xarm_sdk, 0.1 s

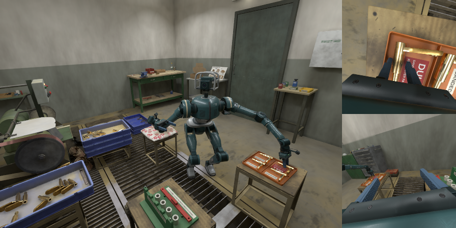R 361 -403 873, 70 71 -7, 72 -70 3, 110. L 520 561 493, 22 11 -97, 46 -89 0, 36. Base. Camera 1509 -518 1437, -93 10 -36, 12 99 -4
right.set_servo_cartesian([361.3, -402.7, 872.9, 156.8, -85.6, 68.9])
right.set_gripper_position(850)
left.set_servo_cartesian([520.1, 561.4, 493.0, 179.7, -14.0, 27.7])
left.set_gripper_position(280)
base.move(0.0, 0.0, 0.0)

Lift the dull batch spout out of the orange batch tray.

left.set_servo_cartesian([519.8, 561.8, 488.9, 179.6, -14.0, 27.8])
